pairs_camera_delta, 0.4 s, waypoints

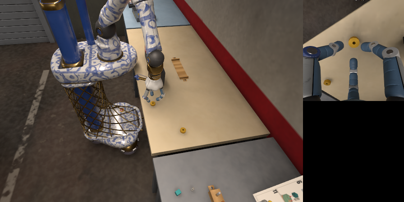R 8 -19 942, -4 66 75, 75 -48 46, 38, tips 0 -31 146, 22 13 146, -22 13 146. Base. Camera 1607, 3 -66 -75

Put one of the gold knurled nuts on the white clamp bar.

position x=+0 y=+1 z=+2 rotation rx=-0.1 ry=+0.1 rz=+0.0 grip=+5 thumb thumb_x=+0 thumb_y=+1 thumb_z=+1 index index_x=+3 index_y=+2 index_z=+1 middle middle_x=-4 middle_y=+2 middle_z=+1 | base forward=+0 left=+0 turn_left=+0.0
